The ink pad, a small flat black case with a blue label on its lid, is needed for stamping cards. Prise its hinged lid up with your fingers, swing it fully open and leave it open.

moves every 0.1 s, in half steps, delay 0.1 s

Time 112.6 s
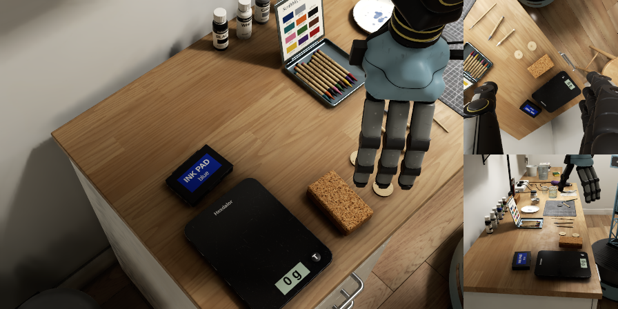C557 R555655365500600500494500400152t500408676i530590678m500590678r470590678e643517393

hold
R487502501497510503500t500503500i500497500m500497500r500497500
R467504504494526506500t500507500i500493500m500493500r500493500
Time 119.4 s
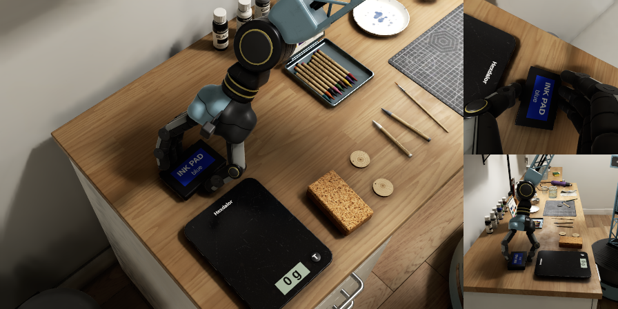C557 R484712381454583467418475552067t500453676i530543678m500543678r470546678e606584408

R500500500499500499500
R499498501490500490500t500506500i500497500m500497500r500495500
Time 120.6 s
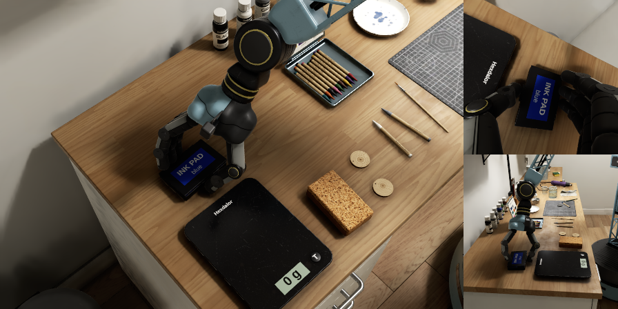C557 R484712381454583468419475552068t500453676i530544678m500544678r470547678e606584408

R500500500499500499500t500505499
R497494503489500488500t500505500m500497500r500497500
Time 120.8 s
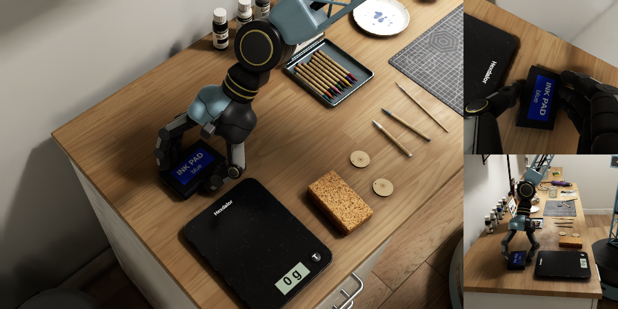C557 R484713381454583468419475552064t500455676i530542678m500543678r470547678e606584408

R494490506481500480500r500496500
R496494504485500484500t500505499i500497499m500497499r500494499
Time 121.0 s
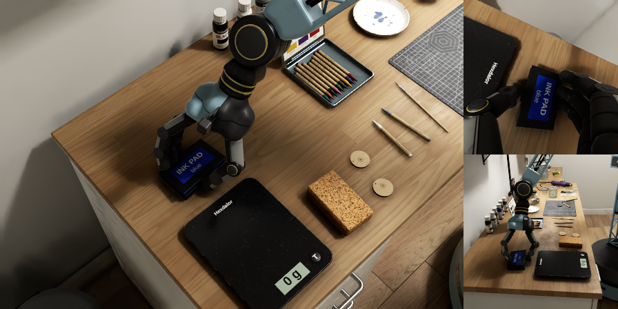C557 R483712381459583463417482554061t500456676i530541678m500541678r470547678e606585408

Rr500493499
Rt500505499
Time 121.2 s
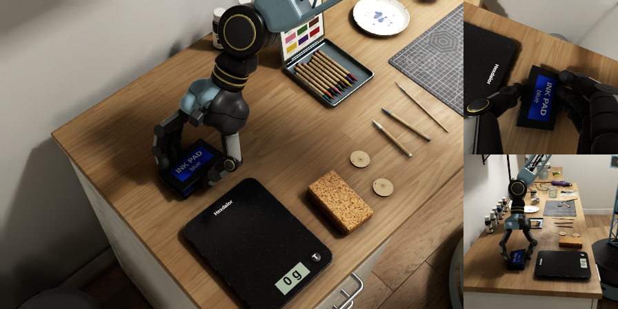C557 R483711381463583460417489554059t500457676i530540678m500540678r470547678e605589408

Ri500498500m500498500
R500500500t500504500i500498500r500494500
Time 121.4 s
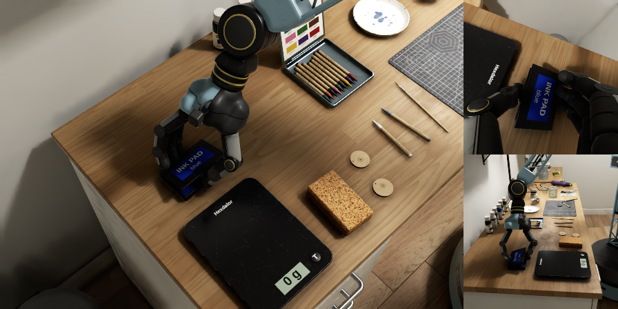C557 R483711381463583460417489554056t500459675i530539677m500539677r470544678e605589408

R500496500501500501500t500502500r500497500
R500490500507498510500t500499500i500501500m500501500r500499500
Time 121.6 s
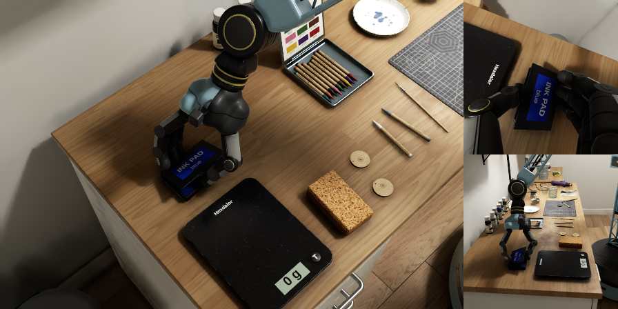C557 R483711381462583460417489554054t500461675i530538677m500538677r470543678e605589409

R500482500515498519500t500498500r500501500
R500474503521500522500i500502500m500502500r500503500
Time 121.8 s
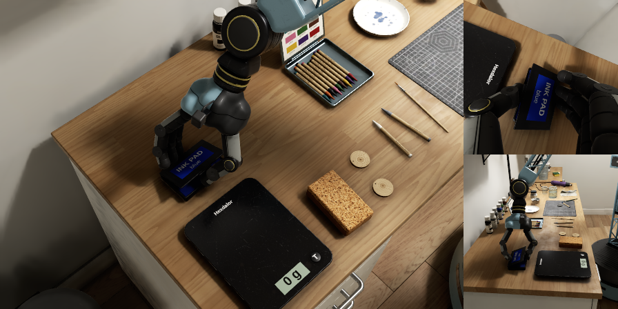C557 R483710381459583462417483553054t500461675i530538677m500538677r470542678e606587409

R497470503522500523500t500497500i500503500m500502500
R494468506521500522500m500503500r500503500
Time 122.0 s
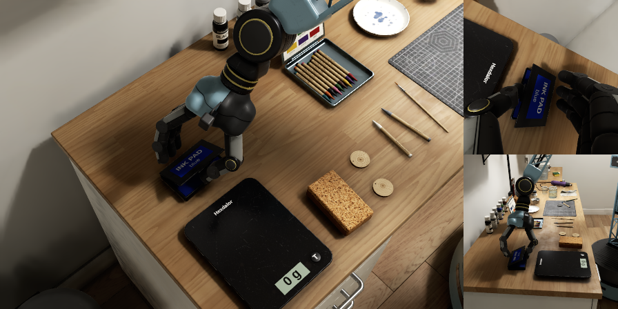C557 R483707382451582469419471551056t500459675i530539677m500539677r470544678e607581409

R493468510519500517500t500499500i500501500m500501500r500499500
R490468510517500514500t500501500i500499500
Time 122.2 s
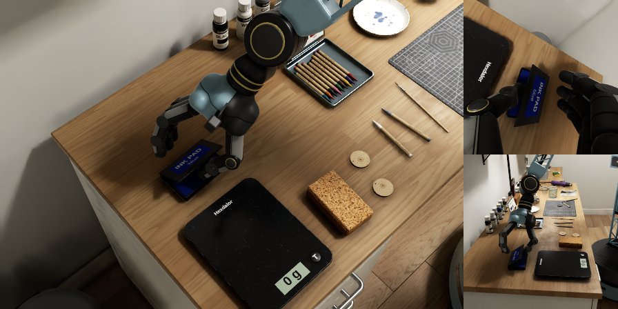C557 R482703383445580475422461549059t500458675i530540677m500540677r470545678e608576408

R488472511512500513500t500500501i500499501m500499501
R484474515510500510500r500495500
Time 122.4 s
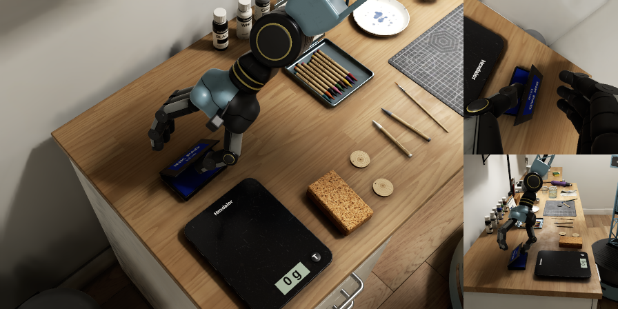C557 R481700384441578480424454546059t500458675i530540677m500540677r470544678e609572407

R484478518508500509500t500502500r500499500
R481480518507500507500t500506500i500498500m500498500r500498500
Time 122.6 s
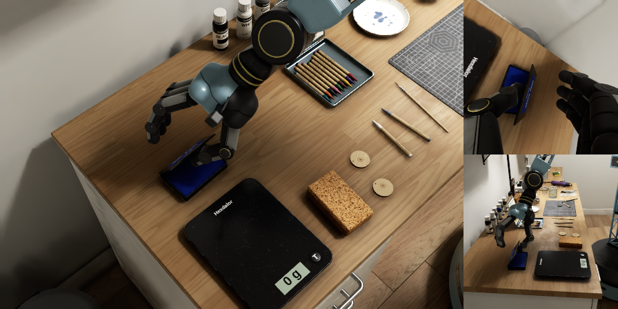C557 R479697386438577482426450544059t500458676i530540678m500540678r470542678e610571407

R481484521506500506500r500499500
R480488522504502504500t500506500i500497500m500497500r500498500
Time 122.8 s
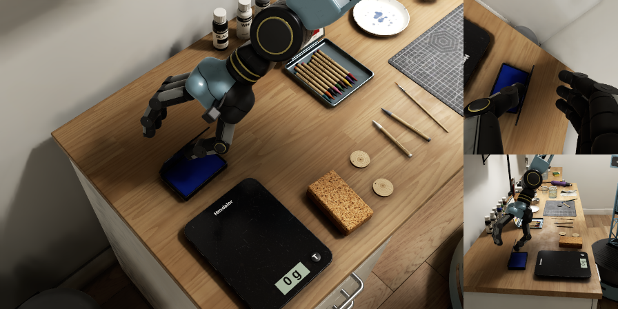C557 R477695388436575484427447543055t500460676i530539678m500539678r470542678e610570407

R478492521504502504500i500497500m500497500r500497500
R478496521t500504499i500496499m500496499r500496499
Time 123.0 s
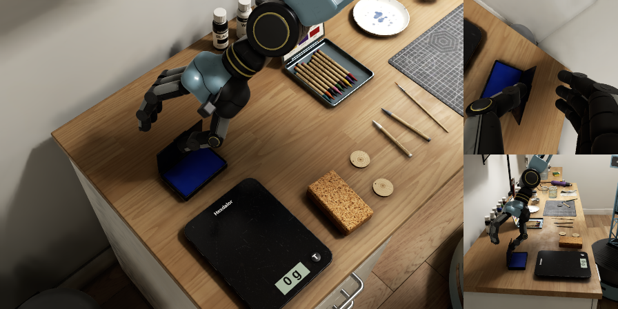C557 R474694391435575486428445543051t500463676i530538678m500538678r470541678e610570406

R481500521503500503500t500501500i500499500m500499500r500499500
R483504519t500502500i500496500m500496500r500496500
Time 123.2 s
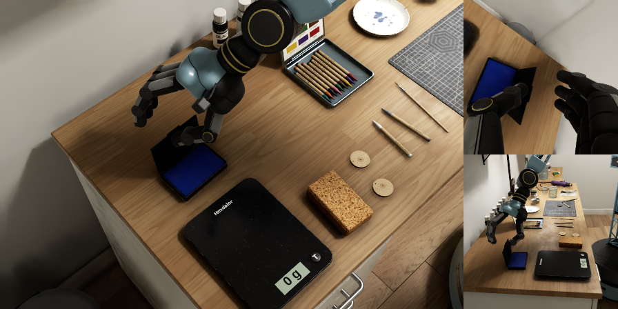C557 R472694393434574487429444542047t500465675i530536678m500536678r470539677e609572406

R484506515501500501500i500496501m500496501r500496501
R487506512501500501500m500496500
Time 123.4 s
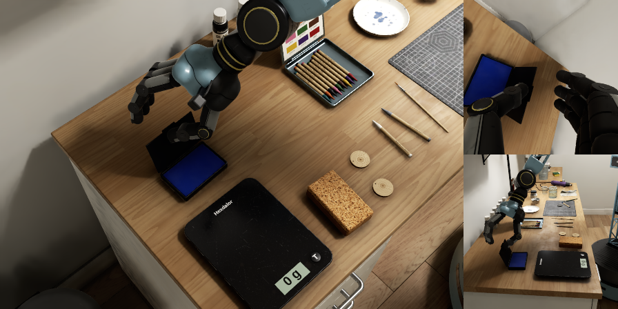C557 R470694395434574487429444542046t500465675i530534678m500535678r470538678e609574407

R490504510r500495500
R496502507501500501500t500501500i500499500r500499500
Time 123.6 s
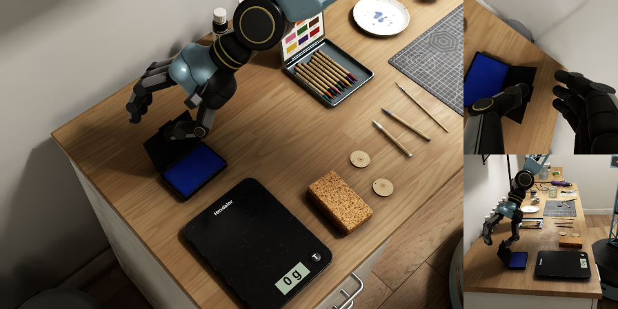C557 R469695396434574487429443542043t500466675i530532678m500532678r470535678e608575407

Rt500505499i500498499m500497499r500498499
Rt500506499i500497499r500498499
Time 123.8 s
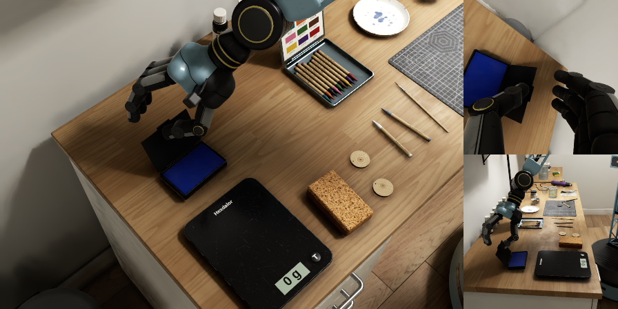C557 R468695397433574488429443541042t500466675i530532678m500532678r470534678e608576407

Rt500500501i500500499m500500501r500498500
R501498499t500497501i500501501m500502501
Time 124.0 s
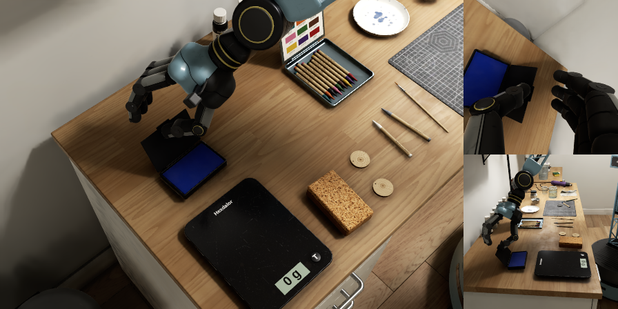C557 R468695397433573488429443541037t500470675i530530678m500530677r470532677e608576407

R506492494i500502501
R512484489t500496500i500502500r500501500
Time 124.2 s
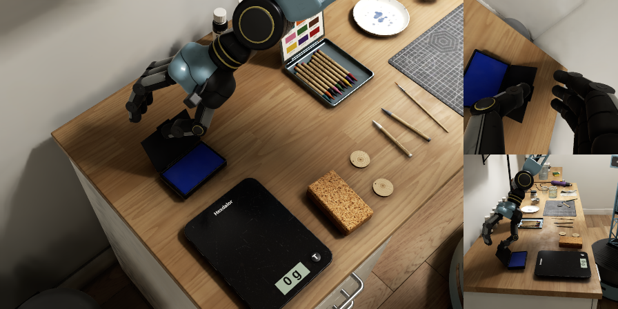C557 R469695397433573488429443541040t500468676i530531678m500531678r470532678e608576407

R519466482t500494500i500505500m500505500r500505500
R525448474t500492500i500508500m500508500r500508500
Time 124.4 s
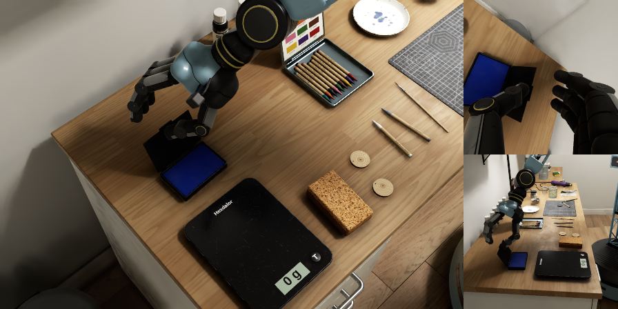C557 R470693395433573488429443541043t500466676i530532678m500532678r470532678e609574407

R533428465t500489500i500511500m500511500r500511500
R540416458t500488500i500512500m500512500r500511500
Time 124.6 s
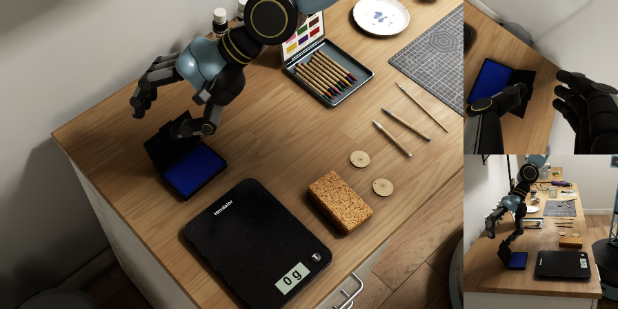C557 R473686392433573488430442541052t500462676i530537678m500537678r470537678e611567406

R548416454t500487500i500512500m500512500r500512500
R548426457t500487500i500512500m500512500r500512500
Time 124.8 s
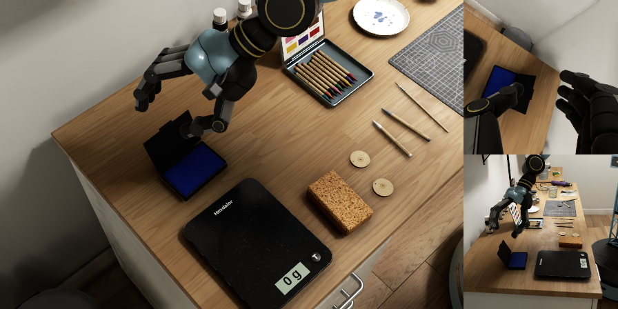C557 R478677387433573488430442541065t500455676i530544678m500544678r470544678e614558403

R538446464t500487500i500512500m500512500r500512500
R526466472t500487500i500512500m500512500r500512500
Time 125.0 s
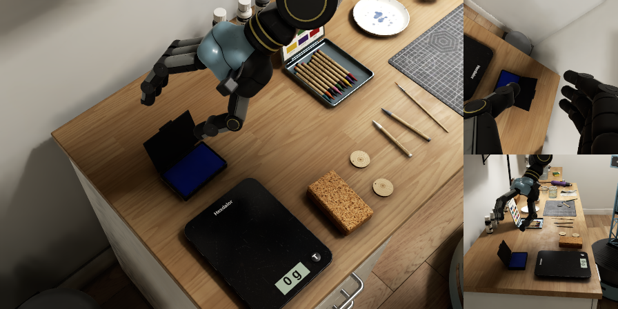C557 R483669382433573488430442541079t500448676i530551678m500551679r470551678e618548400

R514486486t500487500i500512500m500512500r500512500
Rt500487500i500512500m500512500r500512500
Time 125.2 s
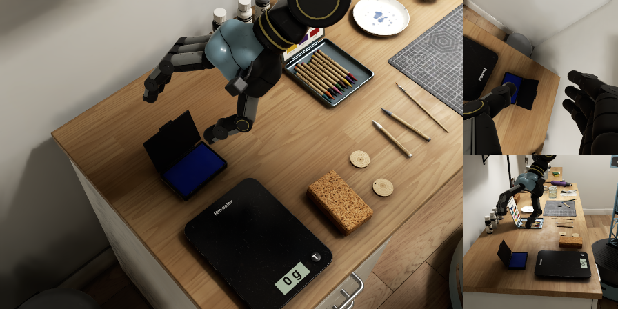C557 R485666380433573488430442541094t500441676i530558678m500558679r470558678e621543397

Rt500488500i500512500m500512500r500512500
Rt500488500i500512500m500512500r500512500
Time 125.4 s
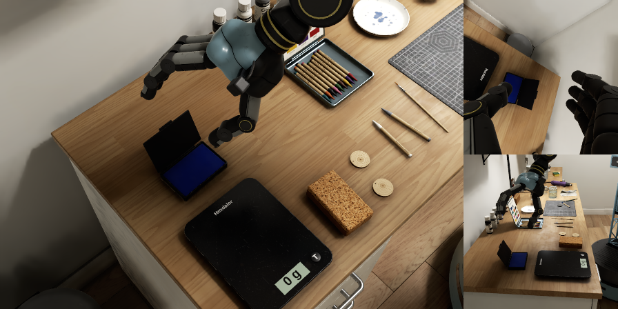C557 R486666380433573488429442541108t500433676i530565678m500565679r470565678e621543397

Rt500487500i500512500m500512500r500512500
Rt500488500i500511500m500511500r500512500
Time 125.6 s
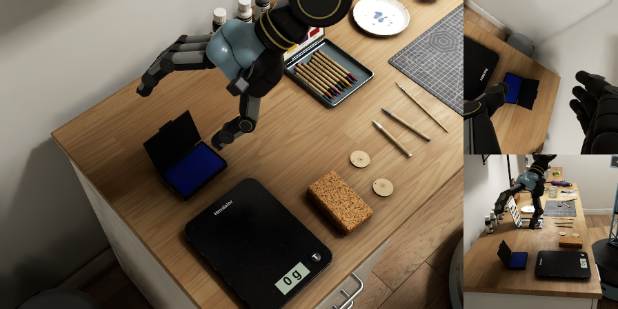C557 R486666380433573488429443541122t500427676i530572679m500572679r470572678e621543397

Rt500489500i500511500m500511499r500511500
Rt500489500i500510500m500511499r500510500
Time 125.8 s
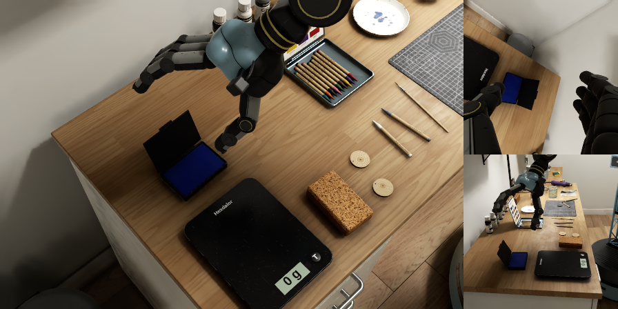C557 R486666380433573488429443541137t500420676i530579679m500580679r470580678e621543397

Rt500490500i500509500m500509500r500508500
Rm500506500r500506500
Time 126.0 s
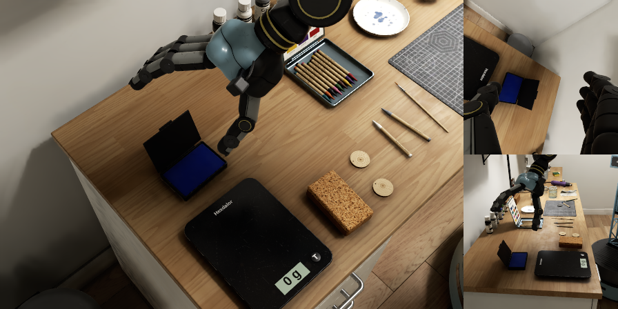C557 R486666380433573488429443541150t500413676i530586678m500587678r470587678e621543397

Rt500496500r500503500
hold
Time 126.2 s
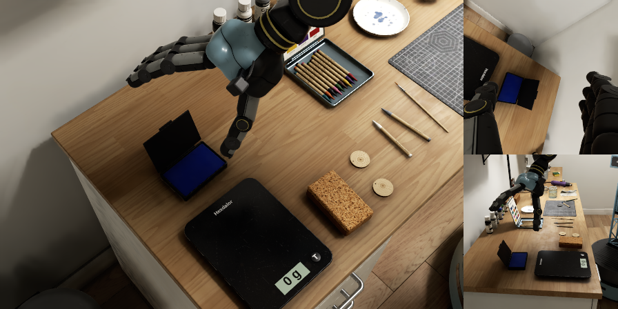C557 R486666380433573488429443541152t500409676i530590678m500590678r470591678e621543397

hold
hold
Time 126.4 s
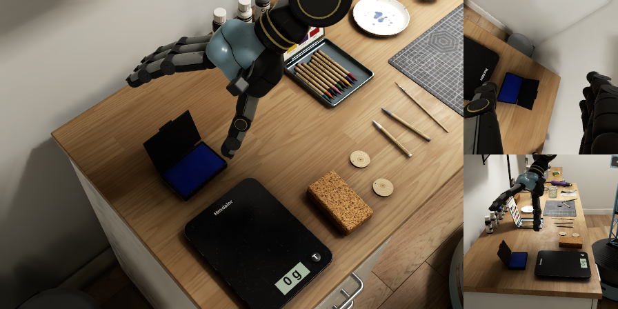C557 R486666380433573488429443541152t500407676i530590678m500591678r470591678e621543397

hold
hold
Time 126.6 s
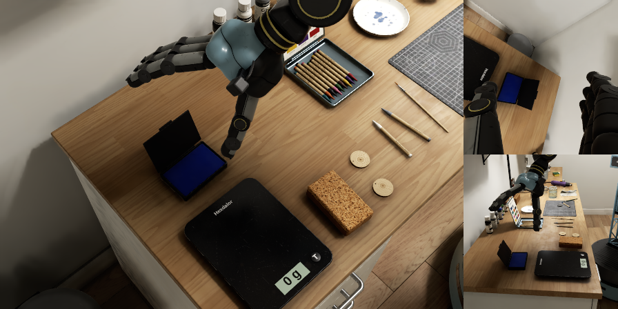C557 R486666380433573488429443541152t500407676i530590678m500591678r470591678e621543397

hold
hold
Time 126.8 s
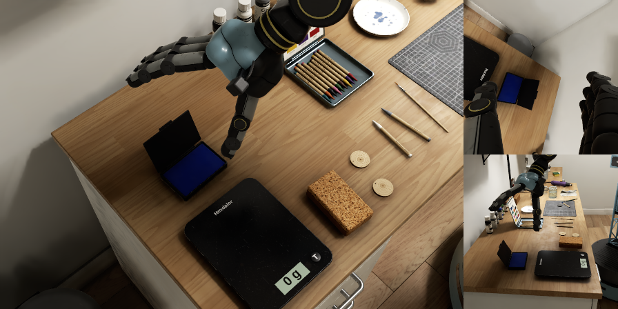C557 R486666380433573488429443541152t500407676i530590678m500591678r470591678e621543397

done
